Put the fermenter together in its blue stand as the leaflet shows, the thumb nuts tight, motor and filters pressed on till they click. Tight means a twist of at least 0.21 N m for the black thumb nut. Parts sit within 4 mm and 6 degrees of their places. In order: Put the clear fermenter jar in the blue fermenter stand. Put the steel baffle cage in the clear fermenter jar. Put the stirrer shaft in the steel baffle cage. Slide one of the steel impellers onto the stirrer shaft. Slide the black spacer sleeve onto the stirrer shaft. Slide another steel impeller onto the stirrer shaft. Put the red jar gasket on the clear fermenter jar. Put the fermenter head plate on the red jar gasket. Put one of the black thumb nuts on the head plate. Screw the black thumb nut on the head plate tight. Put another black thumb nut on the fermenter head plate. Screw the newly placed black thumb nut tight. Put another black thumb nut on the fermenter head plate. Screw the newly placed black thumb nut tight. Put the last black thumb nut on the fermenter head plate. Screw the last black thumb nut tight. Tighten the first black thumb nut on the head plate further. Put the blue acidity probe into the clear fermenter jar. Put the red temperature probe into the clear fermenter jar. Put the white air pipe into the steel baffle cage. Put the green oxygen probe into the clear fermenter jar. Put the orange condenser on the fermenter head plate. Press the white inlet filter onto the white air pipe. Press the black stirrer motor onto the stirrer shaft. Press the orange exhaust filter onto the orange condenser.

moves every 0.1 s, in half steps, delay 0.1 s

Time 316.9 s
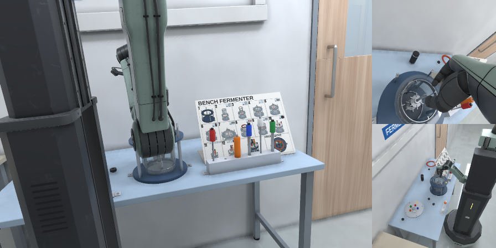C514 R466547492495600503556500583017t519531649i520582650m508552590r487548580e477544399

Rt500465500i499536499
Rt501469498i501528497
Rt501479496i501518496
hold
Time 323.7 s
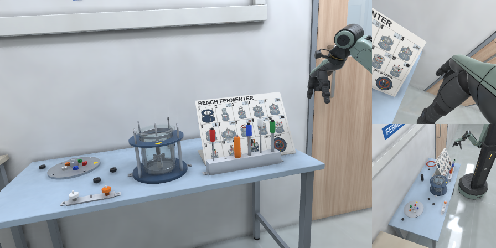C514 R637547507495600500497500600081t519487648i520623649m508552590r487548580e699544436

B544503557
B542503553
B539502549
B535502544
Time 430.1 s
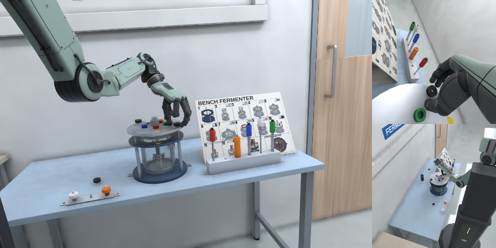C514 R488555482500600500585500448044t519523648i530587649m509586649r487548575e431507414

Rt499503500m499500500
Rt499504500r500500502
Rt499504500r500500501
hold
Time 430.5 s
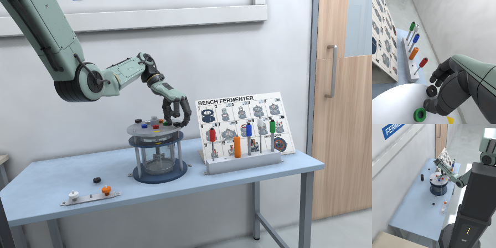C514 R488555482500600500585500448044t520523648i530587650m508587649r487548579e431507414

R500500500500480500500
R500500500500446500500
R499502497500424500500
R500502496501418498500
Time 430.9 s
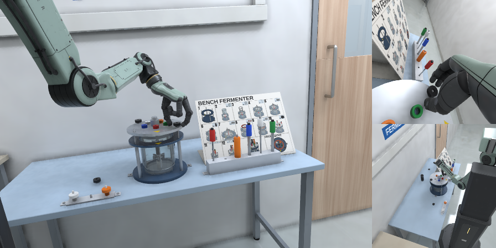C514 R488555482499600499596500472042t520526648i530587650m508587649r487548580e429510409

R500500496501422498500
R500500500503426499500t499499500
R502502501503430499500
R500500500503434499500t500500501
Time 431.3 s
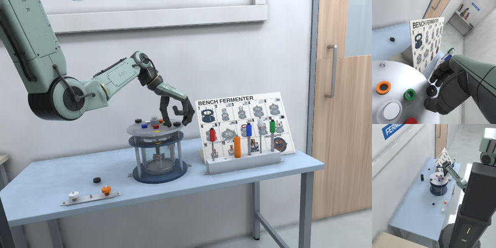C514 R488555482500600499595501530042t519525648i530587650m508587649r487548580e426515394

R499500497500436500500
R501500498501438498500
R501502498503440499500t500500499
R501502498502442501500
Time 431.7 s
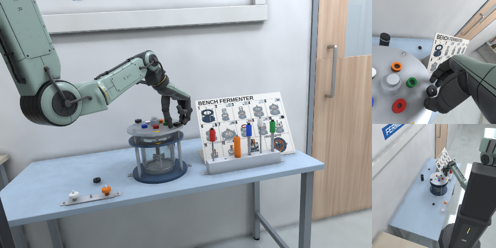C514 R488555482500600499570500571042t520526649i530587650m508587649r487548580e425516387

R503502499502442501500
R502500501502440501500
R502500501500440500500i501499500
R500500500500440500500
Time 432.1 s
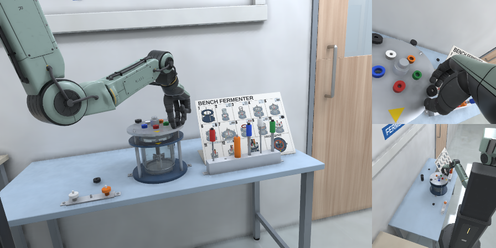C514 R488555482500600500531500595042t520525648i530587650m508587649r487548580e428516387

R500500500499436502500
R501500498499430502500
R503502499501430503500
R502500501501454503500
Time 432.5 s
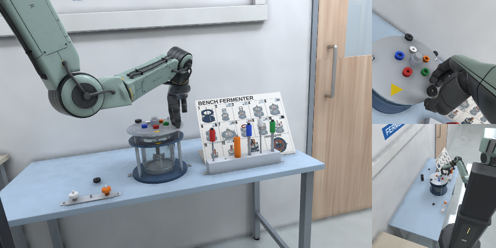C514 R488555482501600500480500598042t520525648i531586650m508587649r487548580e437513393

R500500500499482502500
hold
hold
hold
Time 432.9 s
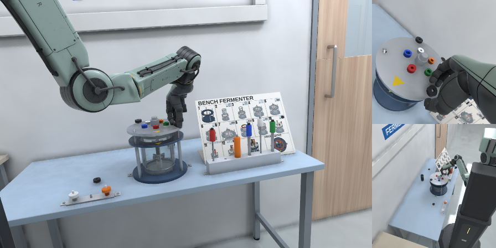C514 R488555482500600500466500594041t520525648i531586650m508587649r487548580e442511396

Rt500504500i500496500m500496500
hold
Ri500495500m500496500
Rt500503500i500495500m500496500
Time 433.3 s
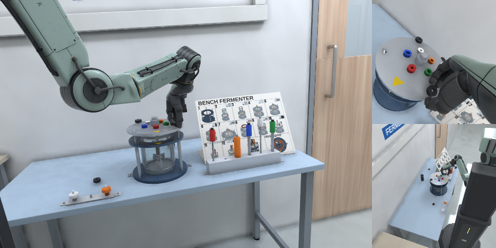C514 R488555482500600500467500594035t520529648i531583650m508583649r487548580e442511396

Rt500503500i500495500m500496500
Ri500495500m500496500
Rt500503500i500495500m500496500
Rt500503500i500495500m500496500
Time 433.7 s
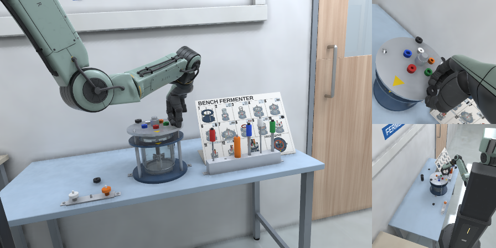C514 R488555482500600500467500594027t520532648i531577650m508578650r487548580e442511396

Rt499503500i499500500m500496500
Rt499499500m500496500
Rt499500500i499498500m501500500
Rt501510498i499492498m500496498r500500499
Rt502522494i499487496m500491496r500500496
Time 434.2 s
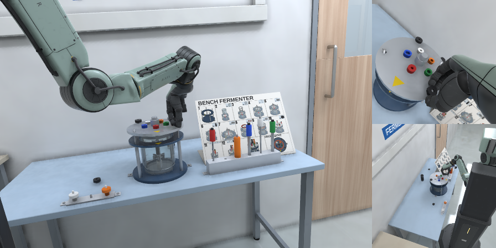C514 R488555482500600500467500594024t519532649i530576650m508575650r487548580e442511396

Rt503532489i498483494m499486494
R501500498m499486494r500500496
Rt504532489i497482494m499485494r500500497
Rt504532488r500500497
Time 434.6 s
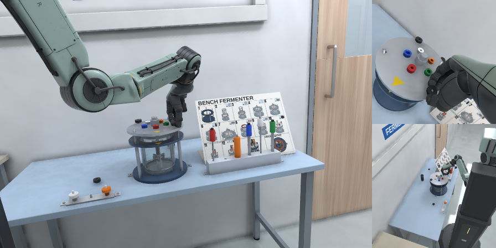C514 R488555482500600500467500594019t519536648i531574650m508574649r487548575e442511396

Rr500500497
Rm499485493r500501497
hold
Rr500501497
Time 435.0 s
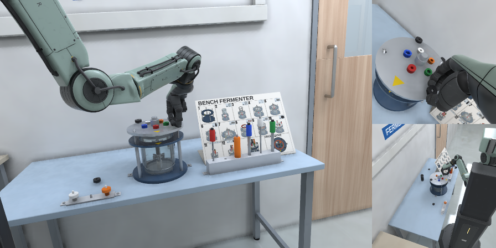C514 R488555482500600500467500594019t519536648i531574650m508573649r487549571e442511396

hold
R500500500500516500500
R500500500500536500500t505531488i496481493r500502498
R500500500498546499500
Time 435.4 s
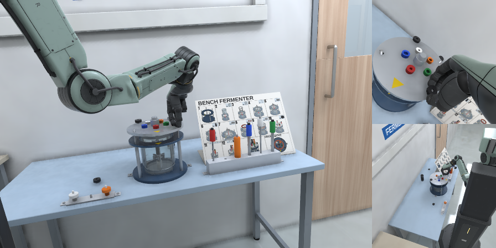C514 R488555482499600500475500597018t517536648i531574650m508574649r487550569e441512395

R500500500499548497500
R503500499501532498500
R503500499t510532488i497483494
hold
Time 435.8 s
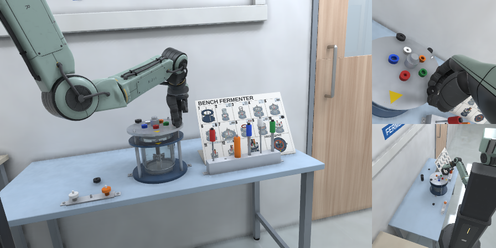C514 R488555482500600500502500600019t515535648i530573650m508574650r487552567e434514391

hold
R503500499500522500500
R503500499500542500500
R503500499498548499500
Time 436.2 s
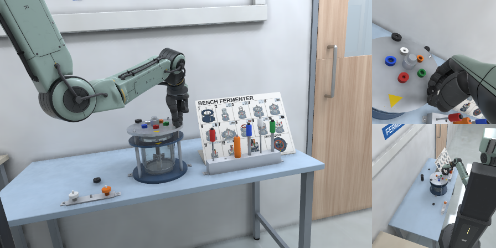C514 R488555482499600500513500599019t516535648i530573650m508574650r487552567e433515390

R503500499498546499500t511533488
R504500498501530498500
Rt514533488i498485494m499482492
R506500497
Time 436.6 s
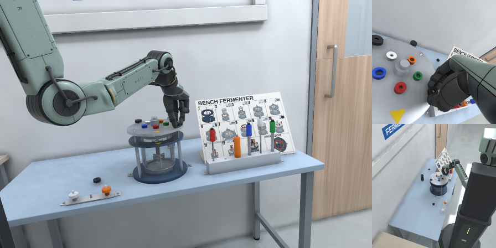C514 R487555482500600501538499593018t516536648i530571650m508576650r487552567e428516387

hold
R506500497498504499500
R506500497498520499500
R505500496500536500500
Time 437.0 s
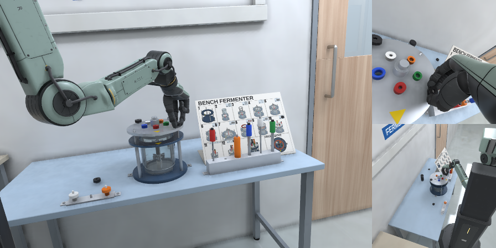C514 R488555482500600500540500592018t517536648i531570649m508576650r487552567e428516386

R505500496500544500500
R505500499500542500500t513532488m499481492
R505500499500528500500
hold
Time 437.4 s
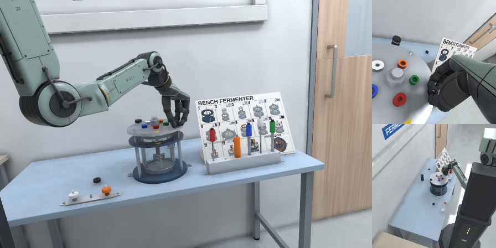C514 R487556482500600501564500577016t514537648i532569649m507576650r487552567e425516386

Rt517531488m500481491
hold
R505500496498504499500
R504500498498516499500
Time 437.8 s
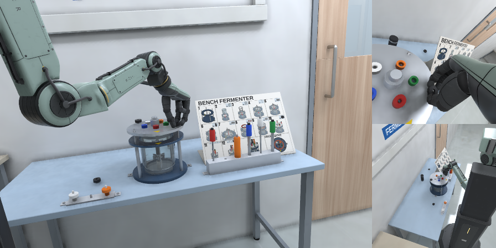C514 R488555482500600501566500575016t517537648i532570649m508575650r487552567e425516386

R504500498500528500500
R506500497500522500500
hold
hold
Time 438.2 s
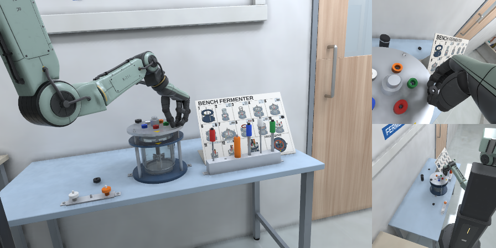C514 R488555482500600501575499566017t516537648i532570649m508575650r487552567e425516386

Rt512524492i497489496m499485494
Rt504509498i499496499m500495498
Rt500499500i500501500m500501500
R505500496
Rt501500500i499502500
R504500498t501500500m500501500
Rt501498500i499503500m500503500
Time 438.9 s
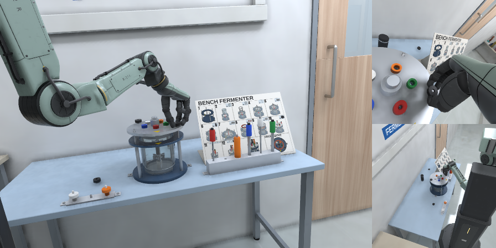C514 R488555482500600501576499566021t515534648i533572650m508577650r487552567e425516386

Rt502494500i500509500m500506500r500499503
Rt504491500i499514500m500509500r500499506
Ri498513500r500499506
Rt502497500i498506500r500499507
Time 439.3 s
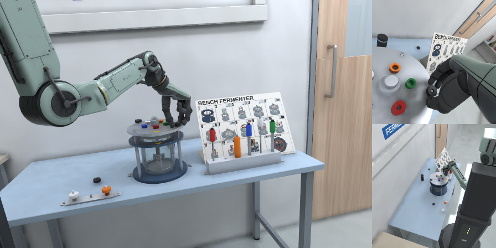C514 R489555482500600501576499565034t517528648i532581650m508583650r487551570e425516386

Rr500499506
Ri500499500r500498505
Rr500499503
hold
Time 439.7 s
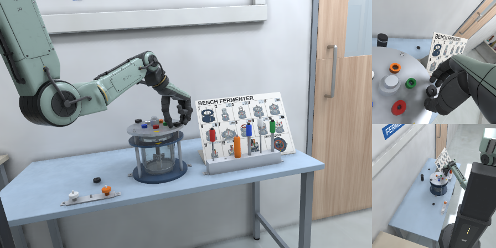C514 R488555482500600500576500565042t519525648i531587650m508587650r487549578e425516386

hold
R500496500
R498480499
R495462497
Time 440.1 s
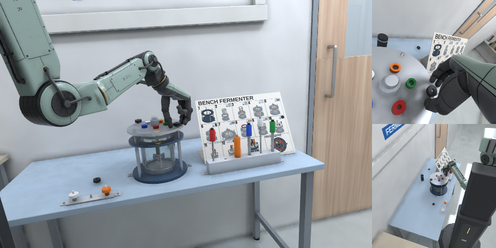C514 R488555482500600500576500565042t519525648i531587650m508587650r487549579e425516386

R470460488
R439468477
R418484470
R407496465
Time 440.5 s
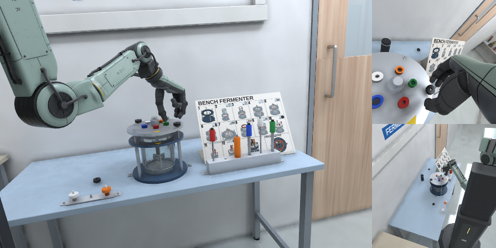C514 R482547479501600501576499565042t519525648i531587650m508587650r487549579e422517383

R403502463
R404502462
R405506464
R405510464498498503500
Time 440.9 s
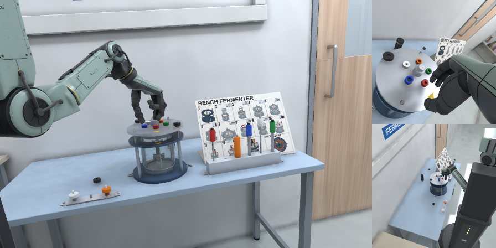C514 R461546471501600501576499565042t519525648i531587650m508587650r487549579e415517370

R406520467
R406530472
R412548477
R421562485499498502500
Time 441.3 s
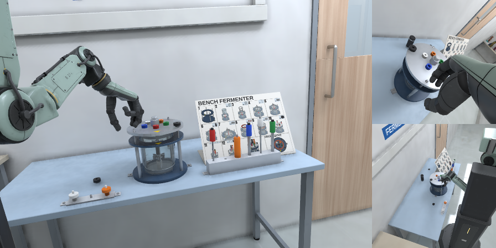C514 R440550464501600500576499566042t519525648i531587650m508587650r487549579e415516358

R429572496
R434580506
R440580516
R441578524
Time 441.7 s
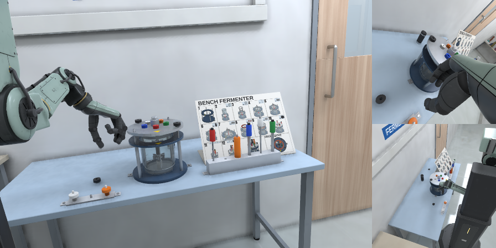C514 R424566462501600500575499566042t519525648i531587650m508587650r487549579e419516355

R439576530
R441574535
R447568537
R452560535
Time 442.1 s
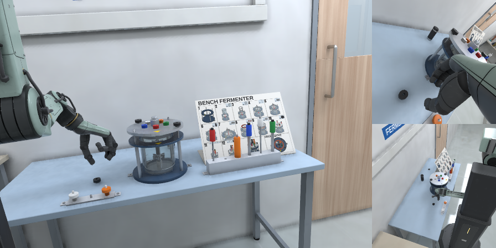C514 R411583469501600500575500566042t519525648i531587650m508587650r487549579e419517365

R462548527
R473532519
R488514509
hold
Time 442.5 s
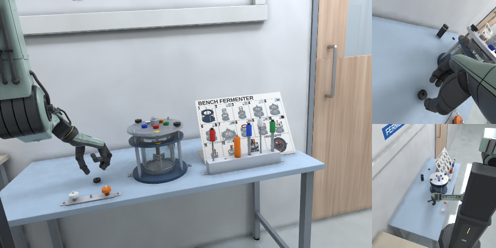C514 R402594475500600500575500566042t519525648i531587650m508587650r487549579e415517374

R501500498
hold
R500502500
R502516501
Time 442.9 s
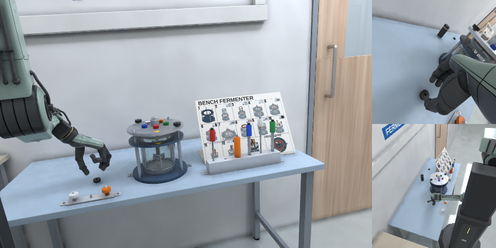C514 R402594475500600500575500566042t519525648i531587650m508587650r487549579e415517375

R502530501
R501538498
R500538500
R500534500
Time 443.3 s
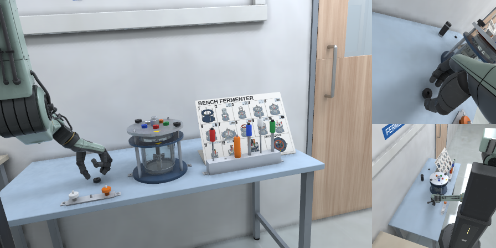C514 R402600475500600500575500566042t519525648i531587650m508587650r487549579e414517376

R500524500
R501512498
hold
hold
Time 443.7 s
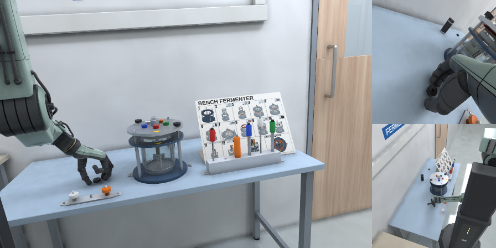C514 R402606475500600500575500566042t519525648i531587650m508587650r487549579e413517378

Rt500503500i500497500m500496500
Rt500504500i500496500m500495500
Ri500496500m500495500
Rt500503500i500496500m500495500
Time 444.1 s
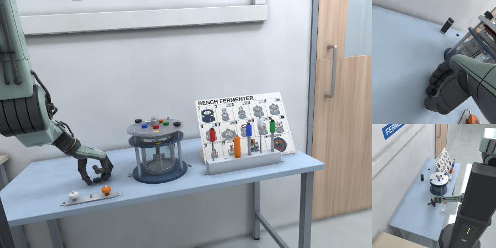C514 R402606475500600500575500566037t519528648i531584650m508584650r487549579e414517378

Rt500503500i500496500m500495500
Ri500496500m500495500
Rt500503500i500496500m500495500
Rt500503500i500496500m500495500
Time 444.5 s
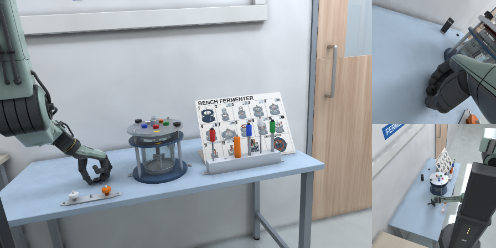C514 R402606475500600500575500566028t520531648i531580650m508578650r487549579e414517378

Rt500504500i500496500m500495500
Rt500504500i500496500m500495500
Rt500499500i500498500m500500499
R500502500t500509498i499497499m500496498r500500499
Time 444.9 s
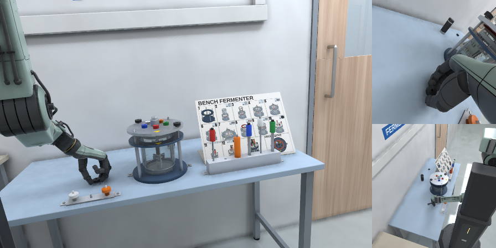C514 R402605475500600500575500566022t520533649i531576650m508573650r487549579e414517378

Rt501519495i499493498m499492496r500500496
Rt502526492i498489496m499488495
Rr500500496
Rt503524492i498487496m500488495r500500497
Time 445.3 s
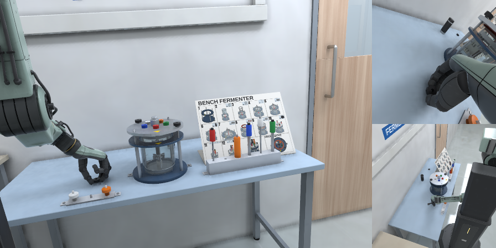C514 R402606475500600500575500566019t519535648i531575650m508572649r487549576e414517378

Rr500500497
Rr500500497
Rr500501497
hold
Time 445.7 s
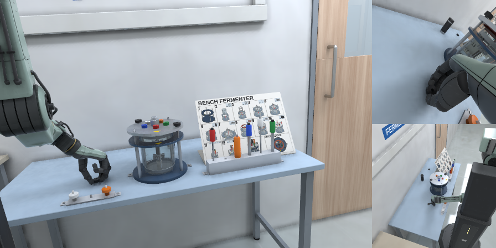C514 R402606475500600500575500566018t520535648i531575650m508571649r487549572e414517378

Rt502524492r500501497
hold
R499492502
R499478502r499502499
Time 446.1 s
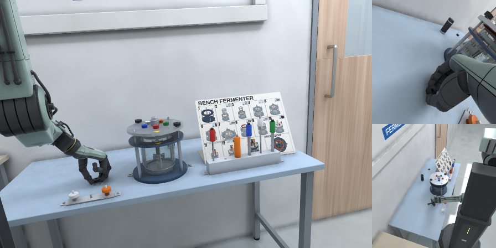C514 R402606475500600500575500566018t520535648i531575650m508571649r487550569e414517378

R502458501500498500500
R505438499500492500500
R513436498500484500500
R524452498500474500500
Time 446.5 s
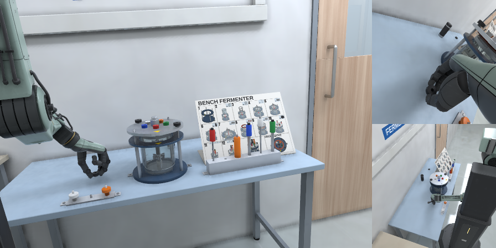C514 R403597475500600500573500568018t520535648i531575650m508572650r486552568e415517374

R529462498500468500500
R531466499500466500500
R531466499500466500500
R531466499500466500500
